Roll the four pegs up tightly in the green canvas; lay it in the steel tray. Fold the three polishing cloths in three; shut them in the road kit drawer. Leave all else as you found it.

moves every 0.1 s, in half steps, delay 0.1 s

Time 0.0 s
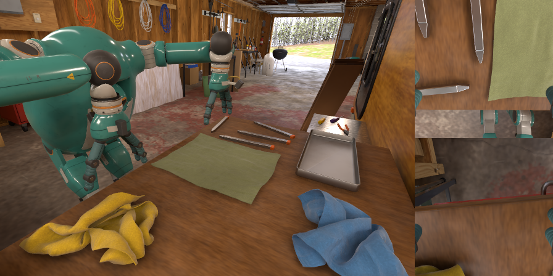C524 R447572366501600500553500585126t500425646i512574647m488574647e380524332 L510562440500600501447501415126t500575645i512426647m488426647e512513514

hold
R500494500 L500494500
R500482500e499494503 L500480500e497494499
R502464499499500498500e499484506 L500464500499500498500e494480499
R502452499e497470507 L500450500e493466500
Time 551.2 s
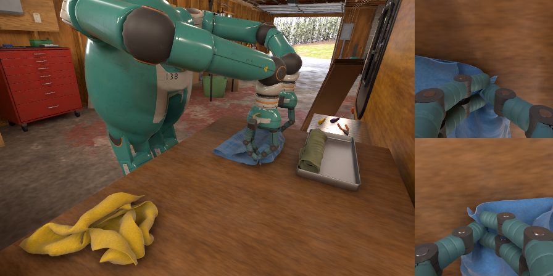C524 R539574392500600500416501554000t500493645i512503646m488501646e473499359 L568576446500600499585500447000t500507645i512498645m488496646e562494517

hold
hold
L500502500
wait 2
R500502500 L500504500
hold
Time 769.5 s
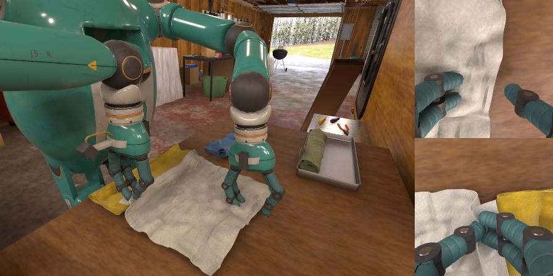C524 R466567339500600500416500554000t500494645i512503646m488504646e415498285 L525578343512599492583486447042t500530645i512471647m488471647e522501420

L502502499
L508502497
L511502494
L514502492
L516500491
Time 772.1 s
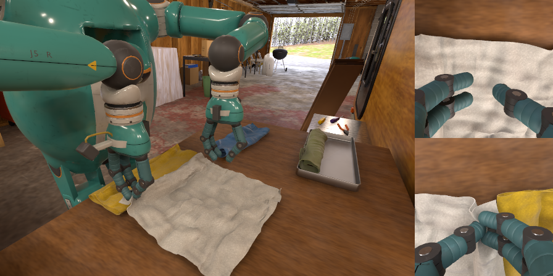C524 R466568339500600500416500554000t500494645i512503646m488504646e415498285 L509565375503600498585496447021t500519645i512481646m488481646e534492442

L452506562
L463510543502500503500
L475514527
L487520515
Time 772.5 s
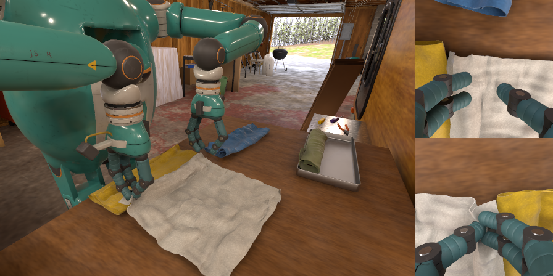C524 R466567339500600500416500554000t500494645i512503646m488504646e415498285 L500567386500600500585499447026t500522646i512479646m488479646e535493450

L493522510
L497514502
hold
L500500500
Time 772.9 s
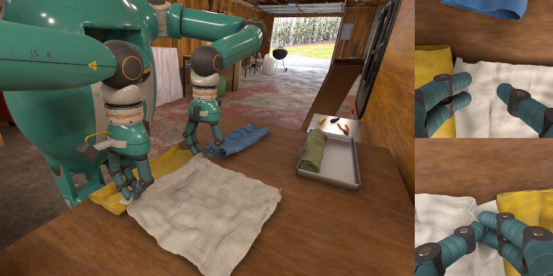C524 R466568339500600500416500554000t500494645i512503646m488504646e415498285 L498570388500600500585500447026t500522646i512479646m488479646e535496451

hold
L500502500
L498510497e500498493
L495518496
L495524496
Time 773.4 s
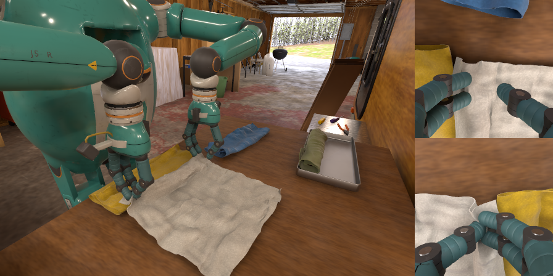C524 R466568339500600500416500554000t500494645i512503646m488504646e415498285 L498571388500600500585500447026t500522646i512479646m488479646e535496450

L496528498
L499526498
L500524500
L500514500
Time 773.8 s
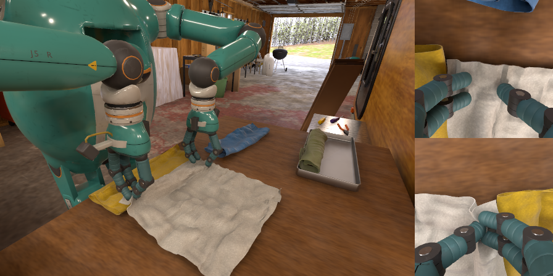C524 R466568339500600500416500554000t500494645i512503646m488504646e415498285 L497577387500600500585500447026t500522646i512479646m488479646e534499449

hold
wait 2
L500502500
L500504500
L500506500
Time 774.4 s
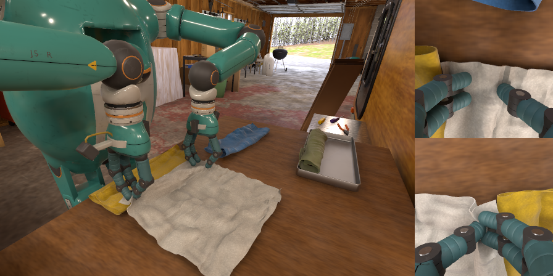C524 R466568339500600500416500554000t500494645i512503646m488504646e415498285 L497579387500600500585500447026t500522646i512479646m488479646e534500449

L500506500
L500506500
L500508500
Lt500495500i500504500m500504500
L500506500
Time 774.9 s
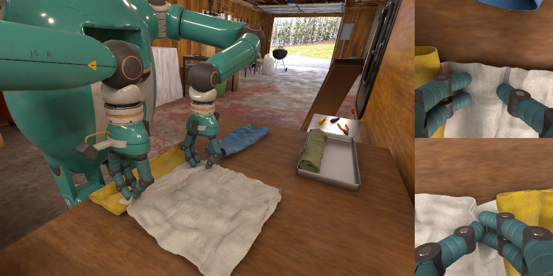C524 R466568339500600500416500554000t500494645i512503646m488504646e415498285 L497579387500600500585500447025t500522646i512479646m488479646e534501449

Lt500495500m500504500
L498504501t500495500i500504500m500504500
Lt500495500m500504500
L498506501t500495500i500504500m500504500
